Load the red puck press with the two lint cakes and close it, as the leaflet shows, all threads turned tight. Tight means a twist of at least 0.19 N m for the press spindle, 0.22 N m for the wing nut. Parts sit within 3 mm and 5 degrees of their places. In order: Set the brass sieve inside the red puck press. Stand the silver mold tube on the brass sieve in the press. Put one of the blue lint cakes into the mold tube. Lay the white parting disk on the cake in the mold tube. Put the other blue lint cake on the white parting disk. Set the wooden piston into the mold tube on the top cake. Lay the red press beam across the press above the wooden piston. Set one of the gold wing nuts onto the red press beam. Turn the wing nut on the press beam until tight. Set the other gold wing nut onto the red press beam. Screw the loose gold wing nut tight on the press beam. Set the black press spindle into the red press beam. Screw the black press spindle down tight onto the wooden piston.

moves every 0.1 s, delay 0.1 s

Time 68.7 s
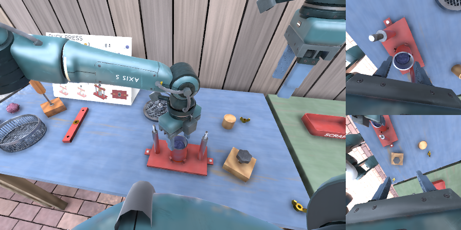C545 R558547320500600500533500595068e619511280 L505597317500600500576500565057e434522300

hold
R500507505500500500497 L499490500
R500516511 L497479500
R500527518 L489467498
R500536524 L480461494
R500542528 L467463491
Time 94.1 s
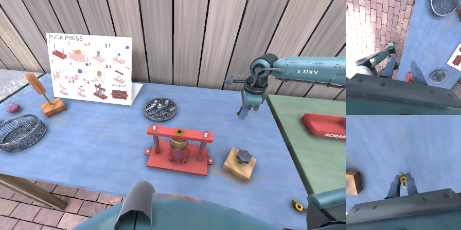C545 R567608356500600501524499597017e611531299 L410546292500600500516500599040e368523238

R453478478500495500500
R453479477500495500500e483485512
R453478478500496500500
R453478478499496500500
R454478478499495500500
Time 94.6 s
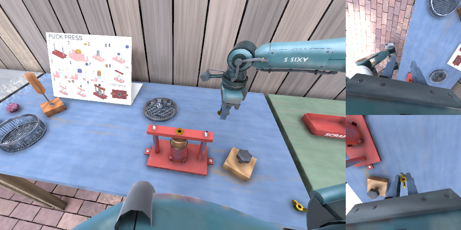C545 R541596344500600501515499599017e603524304 L410546292500600500516500599040e368523239

R454479478500495500500
R453479479500495500500e469482514
R452478479500495500500
R453478479500496500500
R453479478500496500500
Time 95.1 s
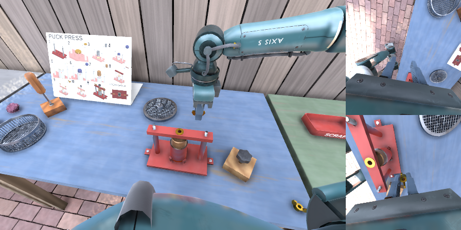C545 R516584332500600500506500600017e587516312 L410546292500600500516500599040e368523239

R453480478500495500500
R455483480500495500500
R459489482500496500500e461490504
R471500487e472494502
R484509493500499501500
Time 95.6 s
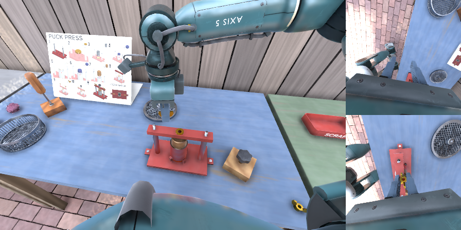C545 R492575321501600500498500600017e566509316 L410546292500600500516500599040e368523239

R495509498500499501500
hold
hold
hold
R500500500
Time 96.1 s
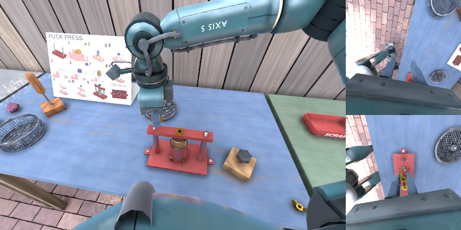C545 R488577319500600500497500600017e562509317 L410546292500600500516500599040e368523239

R498502501
R497503502
R496504502
R496504502
R496504502
R496504502
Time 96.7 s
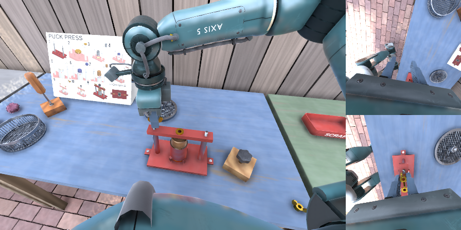C545 R486579320500600500497500600017e560510318 L410546292500600500516500599040e368523239

R497505501
R499505501
R500505500
R500506500
R500506500
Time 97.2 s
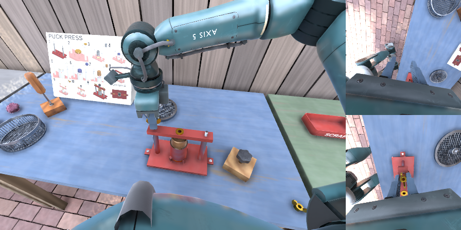C545 R485581320500600500497500600017e559511318 L410546292500600500516500599040e368523239

R500506500
R500506500
R500506500
R500506500
R500506500
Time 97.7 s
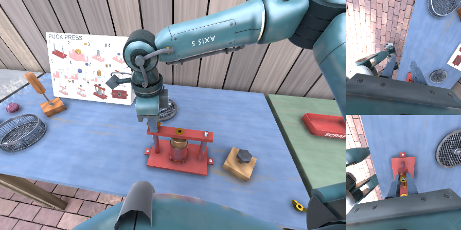C545 R485584320500600500497500600017e558513319 L410546292500600500516500599040e368523239

R500500500
hold
hold
hold
hold
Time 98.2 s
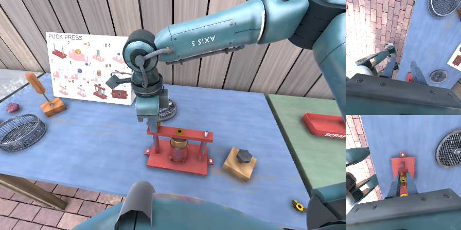C545 R485584320500600500497500600017e558513319 L410546292500600500516500599040e368523239

hold
R500500500500525500500
R500500500501550500500
R500501500501560500500
R501501500501561500500e497486494
R501501500501561500500
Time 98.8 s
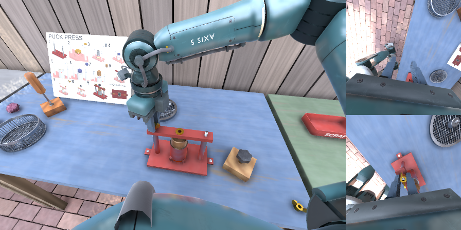C545 R485584320500600500552500586017e558510318 L410546292500600500516500599040e368523239

R501501501502561500500
R501501501502561500500
R501502501501561500500
R501502500501561500500e492484492
R501502501501557499527
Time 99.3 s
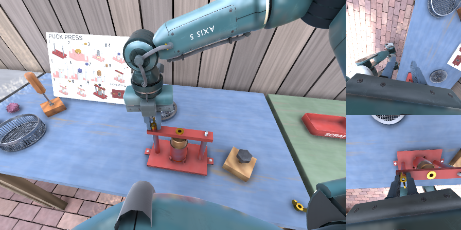C545 R485584320499600500600501491017e556503315 L410546292500600500516500599040e368523239

R501502501500536499500
R501501501500514500500
hold
hold
R500500500
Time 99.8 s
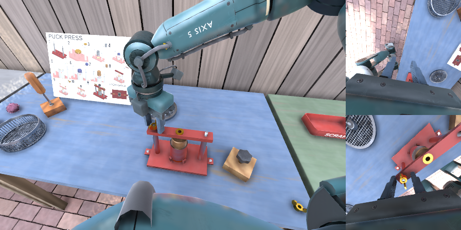C545 R485585321500600500580500440044e554499312 L410546292500600500516500599040e368523238

R498500499500498500500
R488497493500493500500
R477493488500487500500
R472491494500483499500
R475491505500483499500
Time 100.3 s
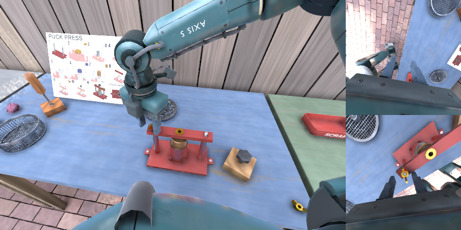C545 R480583318500600500586500449044e550499312 L410546292500600500516500599040e368523239

R485495517500483500500
R495497524500483501500
R506500523500483501500
R514500518500483500500
R521501505500483500500
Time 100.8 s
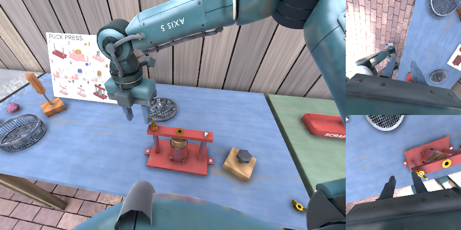C545 R474581325500600500597500478044e546504314 L410546292500600500516500599040e368523239

R523501491500483500500
R519501478500483500500
R511501469500483499500
R500501468500484499500
R492500473499484499500e490496497
